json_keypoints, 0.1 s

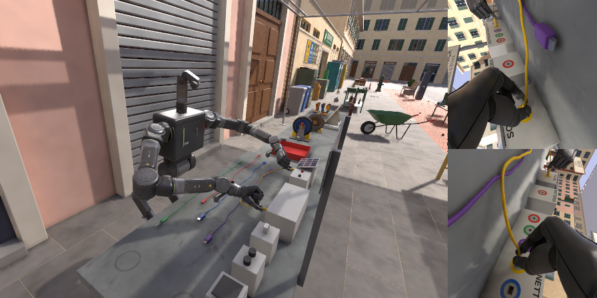R 604 -134 50, 86 0 -51, 0 100 0, 0, tips 15 36 125, 17 51 126, 7 43 73, -10 40 65, -21 40 58. L 606 344 48, 86 0 -52, 0 100 0, 0, tips 15 -38 124, 16 -56 125, 6 -44 72, -10 -40 64, -21 -39 58. Base. Camera 855 -923 653, -47 80 -38, 85 53 5
{"right": {"points": [501.3, -133.9, 111.6, 604.2, -143.7, 49.9, 604.2, -123.7, 49.9], "thumb": [15.4, 35.6, 125.3], "index": [17.2, 51.5, 125.6], "middle": [6.7, 43.4, 72.8], "ring": [-9.5, 40.2, 64.9], "little": [-21.1, 39.6, 58.3]}, "left": {"points": [503.0, 343.7, 109.5, 605.7, 353.8, 47.5, 605.8, 333.8, 47.6], "thumb": [15.3, -37.6, 124.0], "index": [16.1, -56.0, 124.9], "middle": [6.4, -43.8, 71.8], "ring": [-9.8, -40.2, 63.6], "little": [-21.5, -39.4, 57.6]}, "base": [0.0, 0.0, 0.000]}

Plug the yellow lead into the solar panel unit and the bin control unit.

{"right": {"points": [501.7, -133.9, 111.6, 604.7, -143.7, 50.0, 604.7, -123.7, 50.0], "thumb": [17.4, 63.6, 115.4], "index": [21.2, 29.5, 115.6], "middle": [6.7, 43.4, 69.8], "ring": [-9.5, 40.2, 61.9], "little": [-20.1, 39.6, 55.3]}, "left": {"points": [503.3, 343.5, 109.5, 606.0, 353.6, 47.6, 606.1, 333.6, 47.7], "thumb": [15.3, -47.6, 121.1], "index": [17.1, -47.0, 121.8], "middle": [6.4, -43.8, 68.8], "ring": [-9.9, -40.2, 61.8], "little": [-21.5, -40.4, 55.6]}}
